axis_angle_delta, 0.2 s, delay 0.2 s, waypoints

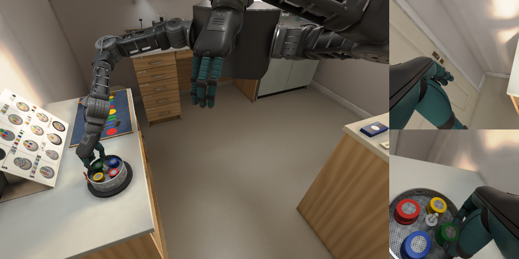R 588 -360 935, 2 -1 -100, 100 -8 2, 18, tips 15 24 124, 15 71 125, 6 44 69, -10 41 60. L 520 81 1330, 0 0 -100, -100 0 0, 96, tips 15 12 123, 21 -106 124, 4 -106 125, -13 -107 122. Base. Camera 868 211 1537, -67 -32 -67, -40 91 -4

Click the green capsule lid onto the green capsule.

right position: 0.0 0.0 -0.4; rotation: -0.16 0.85 0.51 0.1; gripper: 0.3; thumb: 0.2 1.5 -0.3; index: 0.3 -1.5 -0.3; middle: 0.0 0.0 -0.2; ring: 0.0 0.0 -0.2
left position: -0.1 0.0 0.1
base: 0.0 0.0 -0.1
